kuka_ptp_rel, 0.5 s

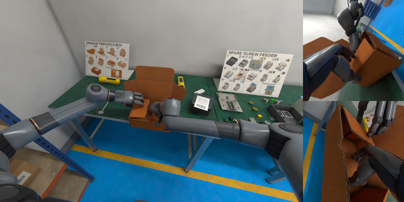R joints 64 40 -82 105 32 -51 40, 568 52 820, 22 -12 -97, 61 79 5, 70, tips 15 3 123, 27 88 125, 6 89 124, -16 90 121. L joints 26 69 -40 93 -42 41 72, 573 175 897, 47 -35 -81, -1 92 -40, 61, tips 17 -9 124, 27 -88 125, 6 -85 125, -16 -85 121. Torso joints 594. Base. Head 9 43. Camera 129 13 1355, 72 12 -68, 16 -99 0

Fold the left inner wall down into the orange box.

R: GRIP(68.1)
L: PTP_REL {A1 -0.63, A2 -0.25, A3 -1.69, A4 1.45, A5 -4.29, A6 -5.43, A7 -1.68}
L: GRIP(50.3)
L: SET_thumb({thumb_x -0.1, thumb_y -5.0, thumb_z 0.1})
L: SET_index({index_x 0.2, index_y 5.6, index_z 0.0})
L: SET_middle({middle_x 0.0, middle_y 5.5, middle_z 0.0})
L: SET_ring({ring_x -0.1, ring_y 5.9, ring_z 0.0})
